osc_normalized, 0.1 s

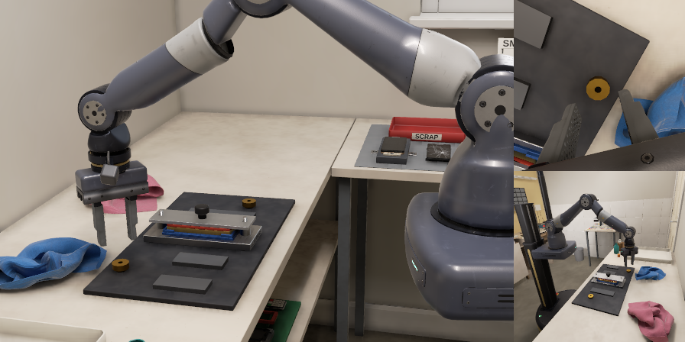R 651 -115 77, 0 0 -100, 85 52 0, 42. Base. Camera 323 979 557, 7 -95 -32, -100 -7 -2

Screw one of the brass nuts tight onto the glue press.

[-0.006, -0.006, -0.054, 0.000, 0.000, 0.000, 0.24, 0.000, 0.000, 0.000]
